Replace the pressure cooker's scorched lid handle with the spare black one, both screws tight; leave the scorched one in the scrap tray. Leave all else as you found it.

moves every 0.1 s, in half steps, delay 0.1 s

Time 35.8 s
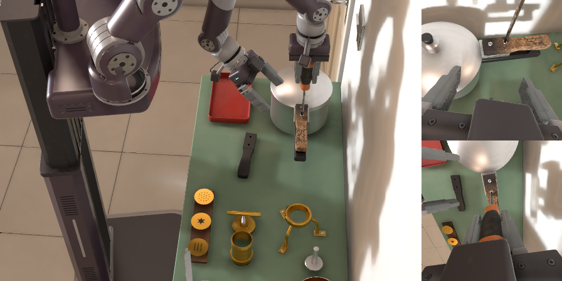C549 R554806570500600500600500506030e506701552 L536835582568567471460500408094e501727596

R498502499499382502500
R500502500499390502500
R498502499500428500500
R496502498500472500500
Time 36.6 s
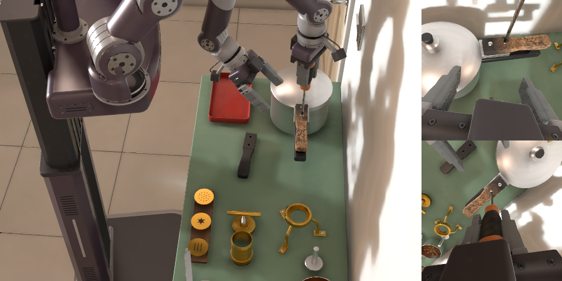C549 R555806569500600500560499580030e506702552 L536835582568567471460500408094e501727596

R496486500500548500500
R496492500500592500500
R496496500500614500500
R496498500500620500500
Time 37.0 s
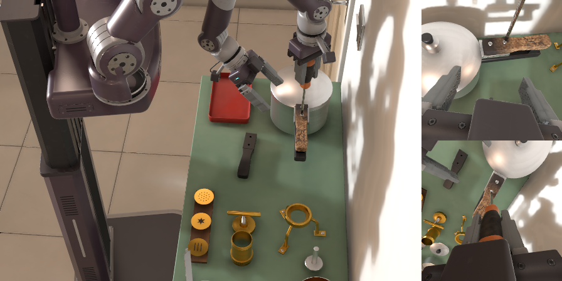C549 R554804569500600500589500546030e506700552 L536835582568567471460500408094e501727596

R496498500500618500500
R495498502500618500500
R495498502500620500500
R497498503500620500500
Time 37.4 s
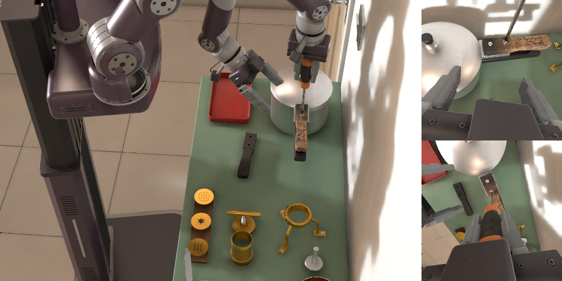C549 R554804570500600500592500462030e505700552 L536835582568567471460500408094e501727596

R497498503500618500500
R497498503500618500500
R497498503500616500500
R499498502500618500500
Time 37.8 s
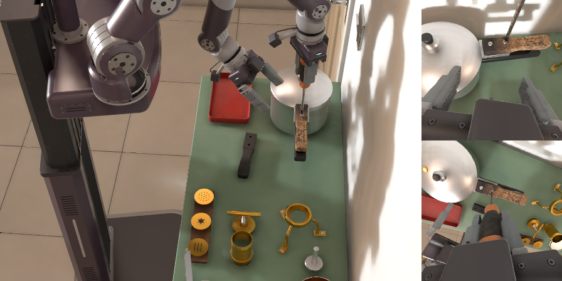C549 R554804570500600500530500405030e505700552 L536835582568567471460500408094e501727596

R499498502501618498500
R499498502501618498500
R499496502500618500500
R499496502500620500500
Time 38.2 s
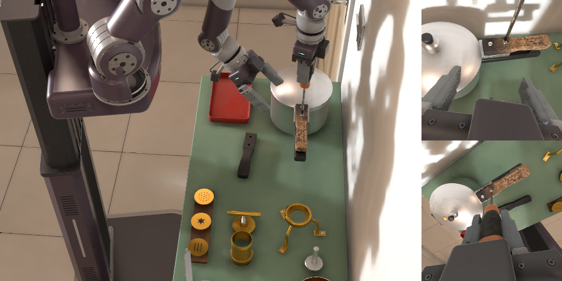C549 R554804571500600500447500415030e505701552 L536835582568567471460500408094e501727596

R500498500501620498500
R500498500501618498500
R500498500500618500500
R500498500500620500500
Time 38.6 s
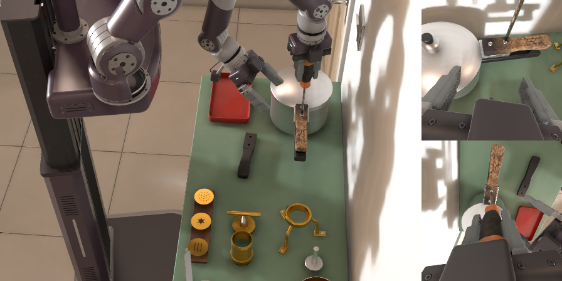C549 R554804571500600500401500486030e506701552 L536835582568567471460500408094e501727596

R501498498501620498500
R501498498499610497500
R498504499498568499500
R497510501500518500500
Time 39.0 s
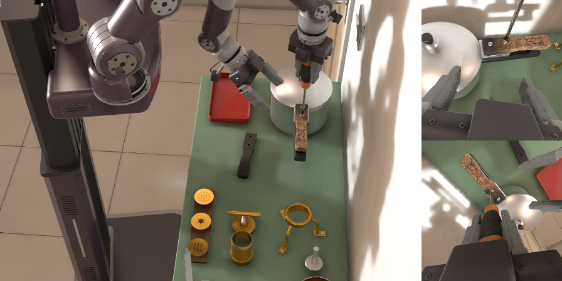C549 R555805570500600500421500562030e506701552 L536835582568567471460500408094e501727596

R497508501500456500500
R496504500500408500500
R495502502500386500500
R495502502500382500500
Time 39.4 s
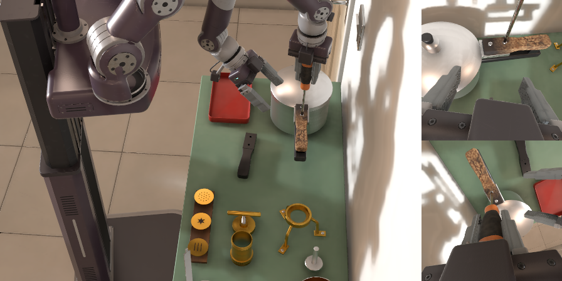C549 R555806571500600500404500527030e506702552 L536835582568567471460500408094e501727596

R496502500500380500500
R496502500500380500500
R496502500500380500500
R496502500500382500500
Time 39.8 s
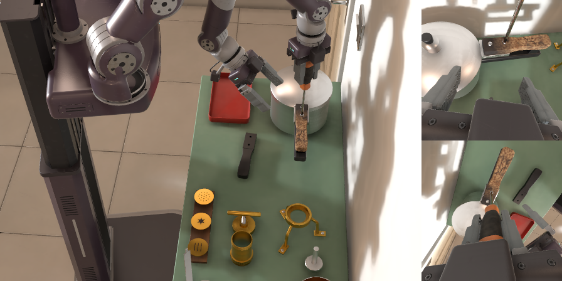C549 R554806571500600500417500444030e506702553 L536835582568567471460500408094e501727596

R496502498500382500500
R496502498500382500500
R496502498500380500500
R496502498500380500500
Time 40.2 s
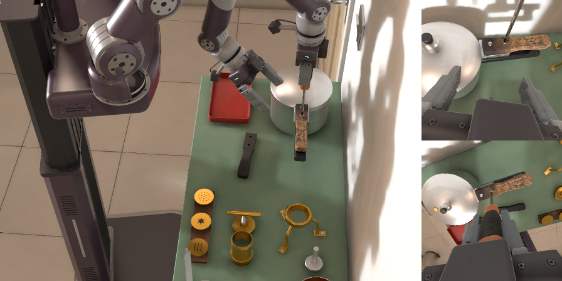C549 R554806570500600500489500401030e506702552 L536835581568567471460500408094e501727596

R496502498500380500500
R496502498500382500500
R496502498500380500500
R498502499500380500500
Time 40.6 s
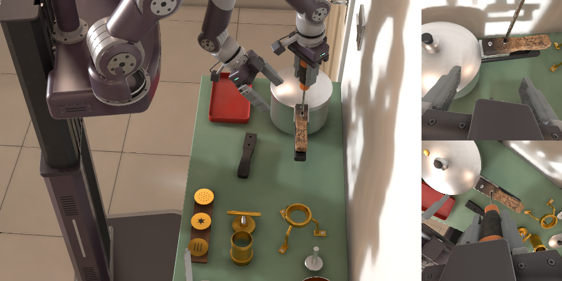C549 R554806570500600500569500428030e506701552 L536835581568567471460500408094e501727596

R498502499499382502500
R498502499499382502500
R498502499500380500500
R498502499500380500500
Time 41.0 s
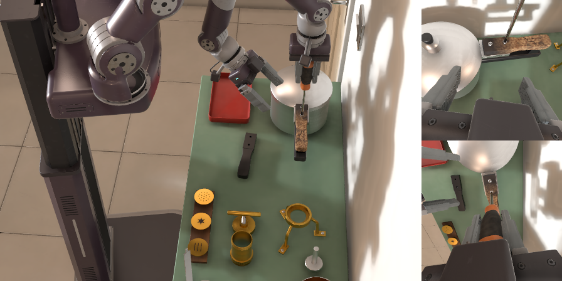C549 R554806570500600500600500506030e506702552 L536835582568567471460500408094e501727596

R498502499500382500500
R498502499500388500500
R498502499500430500500
R497502501500474500500
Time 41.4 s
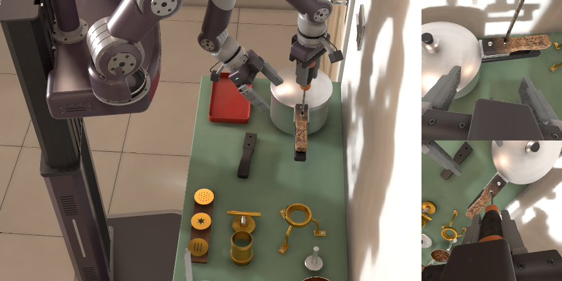C549 R555806569500600500564500577030e506702552 L536835582568567471460500408094e501727596

hold
hold
R496494500
R496488500500508500500
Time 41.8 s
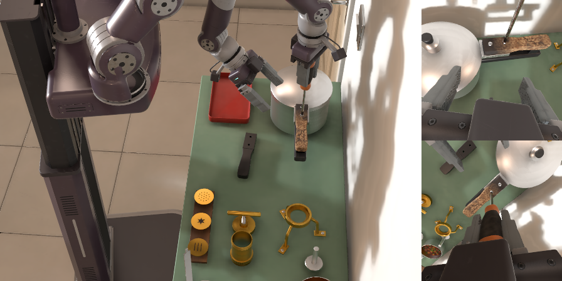C549 R555806570500600500561500580030e506702552 L536835582568567471460500408094e501727596

R496486500500548500500
R496492500500592500500
R494498499500612500500
R496498500500618500500
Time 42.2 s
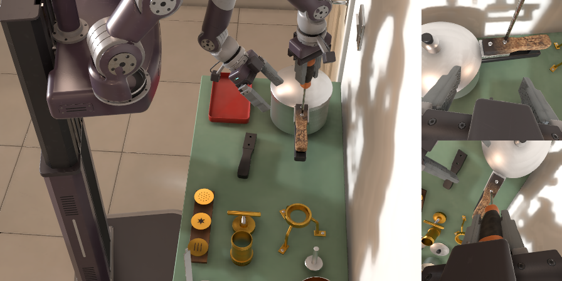C549 R554804569501600500589499546030e505700552 L536835582568567471460500408094e501727596

R496498500500620500500
R495498502500618500500
R495498502500618500500
R497496503500618500500
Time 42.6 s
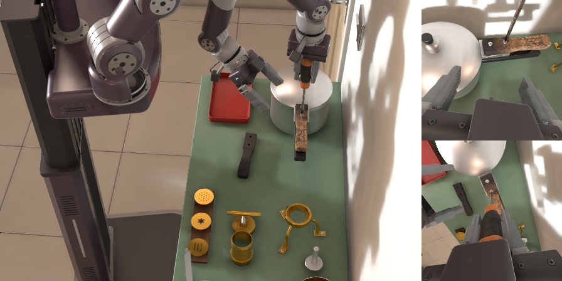C549 R554804570500600500592499462030e505700552 L536835582568567471460500408094e501727596

R497496503500620500500
R497498503500618500500
R497498501500620500500
R499498502501620498500
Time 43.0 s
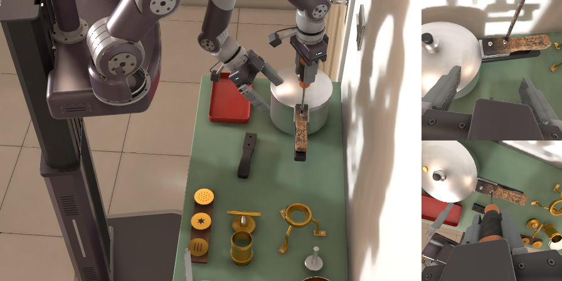C549 R554804570500600499530499405030e505700552 L536835582568567471460500408094e501727596

R499498502501618498500
R499498502500616500500
R499498502500618500500
R499498502501618498500
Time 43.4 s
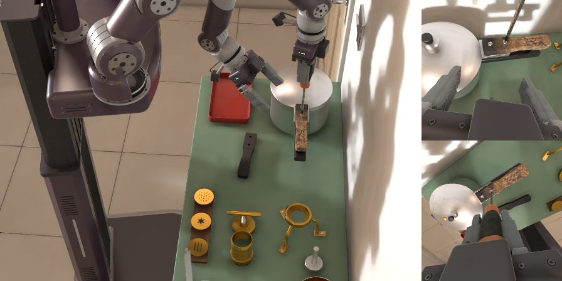C549 R554804570500600499447499415030e505701552 L536835582568567471460500408094e501727596

R499498502501618498500
R500498500501620498500
R500498500500618500500
R500498500500620500500
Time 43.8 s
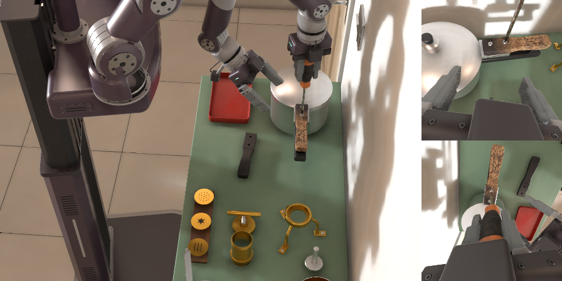C549 R554804571500600500401500486030e505701552 L536835582568567471460500408094e501727596

R501496498501618498500
R499498497499610497500
R498506499500570500500
R497512501500520500500
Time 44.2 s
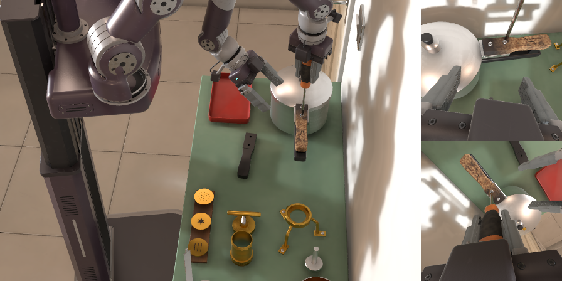C549 R555804570500600500422500562030e506701552 L536835582568567471460500408094e501727596

R497508501500456500500
R497502503500408500500
R495502502500384500500
R495502502500380500500
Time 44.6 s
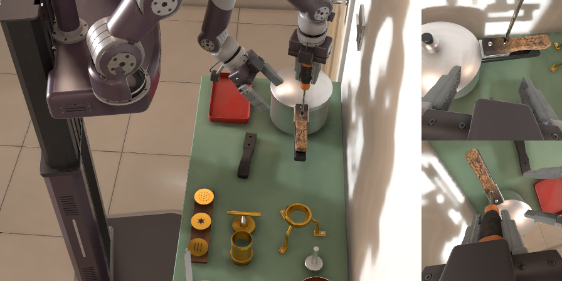C549 R555806571500600500404500528030e506702552 L536835582568567471460500408094e501727596

R496502500500378500500
R496502500500380500500
R496502500500380500500
R494502498500380500500
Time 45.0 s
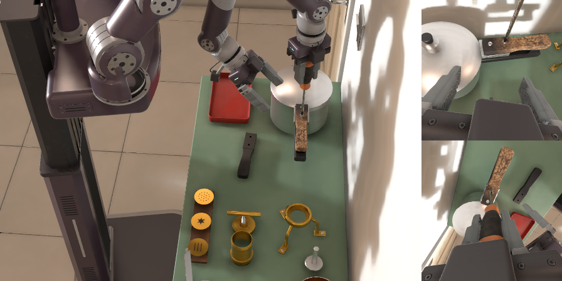C549 R554806571500600500417500444030e506702553 L536835582568567471460500408094e501727596

R494502498500382500500
R496502498499380502500
R496502498499378502500
R496502498500378500500
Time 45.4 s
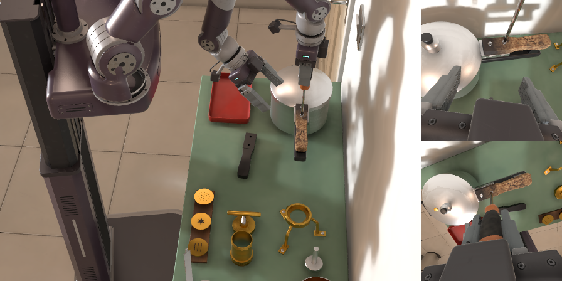C549 R554806570500600500489500401030e506702552 L536835582568567471460500408094e501727596

R496502498500378500500
R496502498500380500500
R497502497500380500500
R499502497500380500500
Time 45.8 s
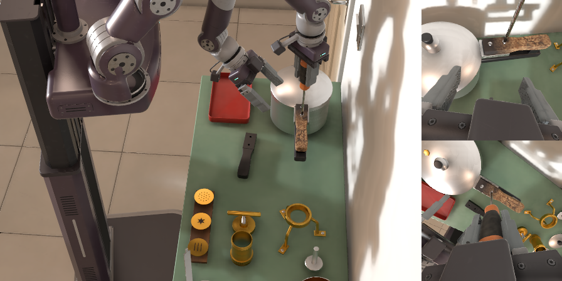C549 R554806570501600500569500428030e506701552 L536835581568567471460500408094e501727596

R498502499497380501500
R498502499498380499500
R498502499500382500500
R500502500500382500500
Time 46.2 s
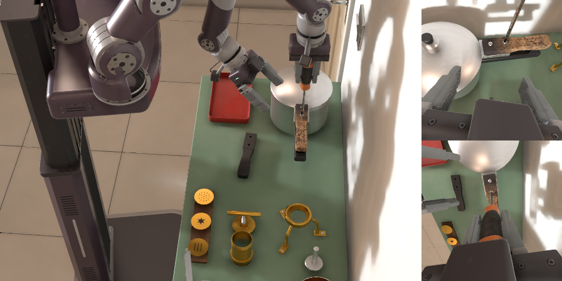C549 R554806569500600500600500506030e506702552 L536835582568567471460500408094e501727596

R500502500498380499500
R499502502498386499500
R497502501500428500500
hold
